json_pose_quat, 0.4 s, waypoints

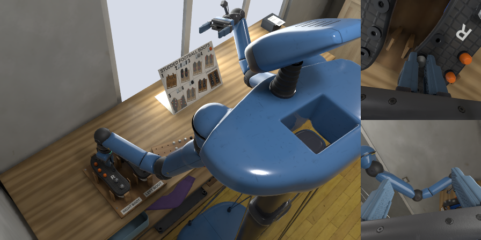R 565 -167 1445, -26 96 13, 93 29 -24, 94. L 518 436 935, 0 0 -100, -49 87 0, 15. Base. Camera -356 683 2388, 49 -38 -79, -57 -82 4
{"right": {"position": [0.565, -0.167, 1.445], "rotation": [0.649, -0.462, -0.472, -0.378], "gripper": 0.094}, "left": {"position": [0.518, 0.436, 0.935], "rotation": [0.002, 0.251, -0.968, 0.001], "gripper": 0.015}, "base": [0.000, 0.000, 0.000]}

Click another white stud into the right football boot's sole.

{"right": {"position": [0.565, -0.166, 1.445]}, "left": {"position": [0.519, 0.436, 0.934], "rotation": [0.004, 0.252, -0.968, 0.000], "gripper": 0.030}, "base": [0.000, 0.000, -0.001]}
